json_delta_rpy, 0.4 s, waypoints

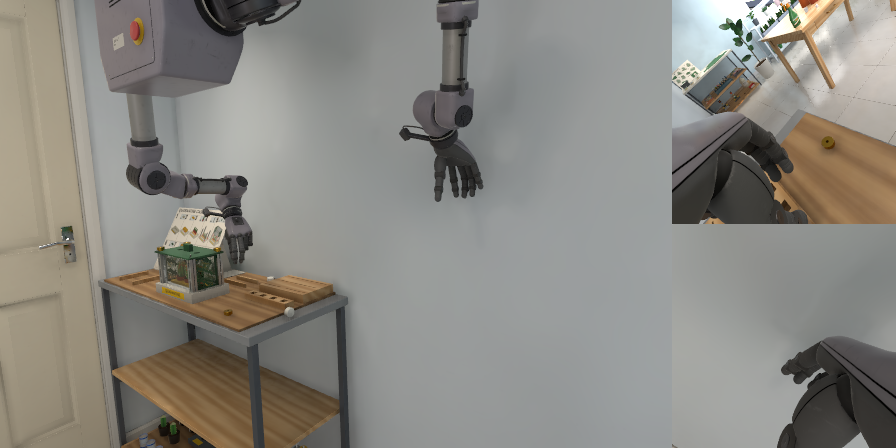R 487 -387 366, 0 0 -100, 100 0 0, 96, tips 15 -12 123, 26 105 124, 5 106 125, -16 106 122, -40 102 103. L 328 294 156, -1 0 -100, 35 94 0, 38, tips 15 -20 124, 23 -73 125, 5 -74 125, -11 -40 66, -27 -37 59. Base. Camera -472 -864 453, 74 66 -14, 66 -75 -4

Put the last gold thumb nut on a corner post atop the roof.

{"right": {"position": {"x": -0.2, "y": 0.2, "z": -0.1}, "rotation": {"roll": 0.1, "pitch": 0.0, "yaw": 0.0}}, "left": {"position": {"x": -98.5, "y": -79.6, "z": -98.2}, "rotation": {"roll": -0.2, "pitch": 0.0, "yaw": 5.8}, "grip": 0.39, "thumb": {"thumb_x": 0.2, "thumb_y": -0.2, "thumb_z": 0.0}, "index": {"index_x": -0.2, "index_y": -0.1, "index_z": 0.0}, "middle": {"middle_x": 0.0, "middle_y": -0.2, "middle_z": 0.0}, "ring": {"ring_x": -0.1, "ring_y": 0.1, "ring_z": 0.0}, "little": {"little_x": -0.4, "little_y": -0.7, "little_z": -0.5}}, "base": {"forward": 0.1, "left": 0.0, "turn_left": 0.0}}
